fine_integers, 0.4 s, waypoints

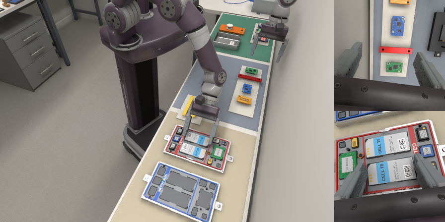R 485 -217 886, 28 -63 -72, -91 -41 0, 85. L 456 220 1012, 9 -24 -97, -95 -31 -2, 94. Camera 756 -625 1550, -49 46 -74, 69 73 0
48505,-21671,88615,21761,-14120,8747,8509,45645,22002,101230,24105,-17614,3283,9400

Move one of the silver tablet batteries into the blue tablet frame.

49337,-23498,91145,21765,-14121,8757,8115,45620,21996,101244,24106,-17617,3278,9400
